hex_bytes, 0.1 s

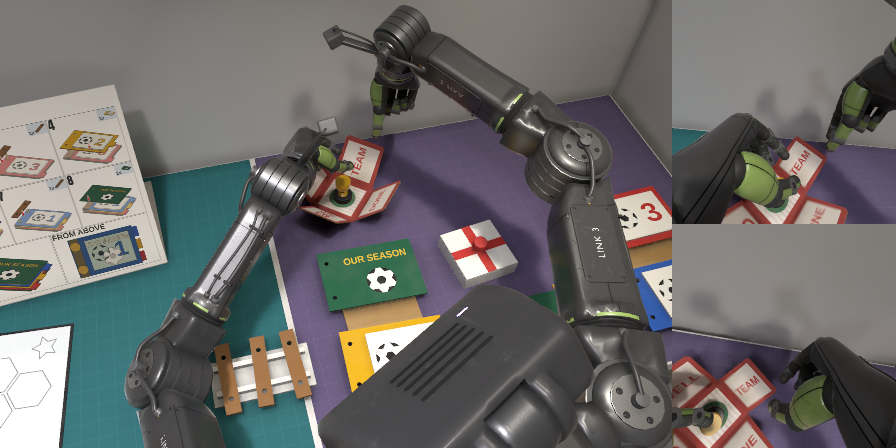R 75 773 805, -12 94 -31, 17 32 93, 12, tips 15 28 124, 15 66 125, 6 44 74, -10 40 66, -21 39 60. L 9 777 733, 65 67 36, 48 0 -88, 12, tips 15 -28 125, 15 -65 125, 7 -43 74, -10 -40 65, -22 -39 60. Base. Camera 885, 0 80 61, 100 0 0

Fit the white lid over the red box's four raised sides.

8087DA794800800800E1180080080080080080080080080080080080080080080084C7FF7BB800800800DFE800800800800800800800800800800800800800800800800800800
